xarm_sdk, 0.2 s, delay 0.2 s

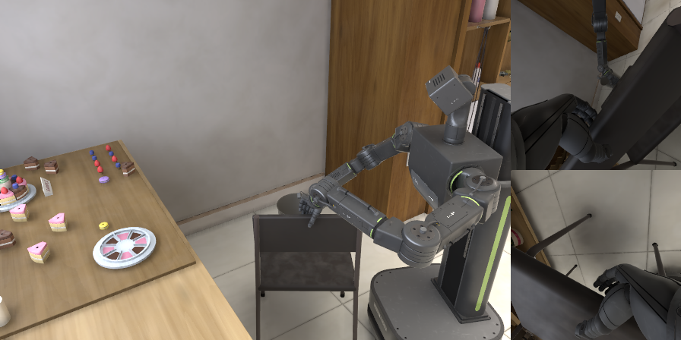R 472 -333 440, 51 86 0, 0 0 -100, 60, tips 12 2 105, 17 74 105, 4 76 106, -10 75 102, -23 76 91. L 538 42 779, 29 -5 -96, 18 98 0, 39, tips 13 -13 105, 18 -64 106, 3 -65 106, -10 -64 103, -23 -67 92. Base. Camera 823 1180 1642, -8 -86 -50, -99 13 -5
right.set_servo_cartesian([471.8, -332.8, 440.3, -89.9, 0.1, -30.4])
right.set_gripper_position(638)
right.move_thumb(12.4, 1.9, 104.9)
right.move_index(17.4, 74.3, 105.4)
right.move_middle(3.5, 75.6, 105.7)
right.move_ring(-10.3, 74.7, 102.1)
right.move_little(-22.9, 76.3, 91.2)
left.set_servo_cartesian([538.3, 42.4, 779.4, 179.9, 17.2, 169.6])
left.set_gripper_position(412)
left.move_thumb(12.7, -12.8, 104.6)
left.move_index(17.6, -64.0, 105.6)
left.move_middle(3.2, -64.9, 105.6)
left.move_ring(-10.3, -64.1, 102.5)
left.move_little(-22.9, -67.2, 91.8)
base.move(0.0, 0.0, 0.0)

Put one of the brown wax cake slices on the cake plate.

right.set_servo_cartesian([485.1, -315.8, 441.4, -89.9, 0.1, -30.5])
right.set_gripper_position(415)
right.move_thumb(13.1, 12.9, 104.4)
right.move_index(17.4, 67.8, 105.4)
right.move_middle(3.5, 71.5, 105.2)
right.move_ring(-10.4, 74.3, 102.1)
right.move_little(-22.9, 76.1, 91.3)
left.set_servo_cartesian([540.3, 40.6, 758.5, 180.1, 18.0, 169.2])
left.set_gripper_position(368)
left.move_thumb(12.2, -15.4, 103.9)
left.move_index(17.6, -63.6, 105.0)
left.move_middle(3.2, -64.1, 105.0)
left.move_ring(-10.3, -63.6, 102.5)
left.move_little(-22.9, -65.8, 92.1)
base.move(0.0, 0.2, 0.0)
